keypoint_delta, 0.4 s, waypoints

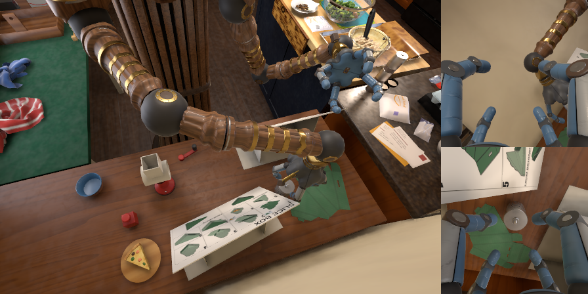R 305 760 266, 5 100 2, 24 -3 97, 94, tips 0 -57 179, 57 0 179, 0 57 179, -57 0 179. L 403 469 444, -24 -19 -95, -97 -4 26, 125, tips 0 73 179, 72 0 179, 0 -72 179, -72 0 179. Base. Camera 927, 3 88 47, 100 -3 0

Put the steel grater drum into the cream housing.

R499586499490497492490503501t500500500i499500500m500500500r500500500 L499499500505500499496499501i500500500m500500500r500500500 B500500500
